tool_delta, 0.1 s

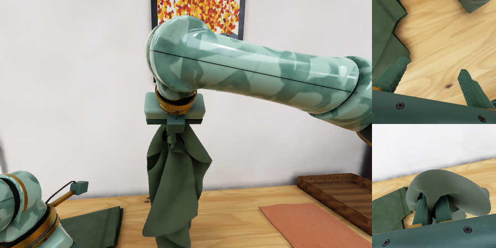R -34 70 343, -12 62 77, 99 1 14, 7. L -235 336 238, 18 93 31, 86 0 -52, 83. Base. Head -6 9. Camera 1294, 0 15 99, 100 0 0

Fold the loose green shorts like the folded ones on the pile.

R491503510499500501498 L501504504500494500500 B500500500
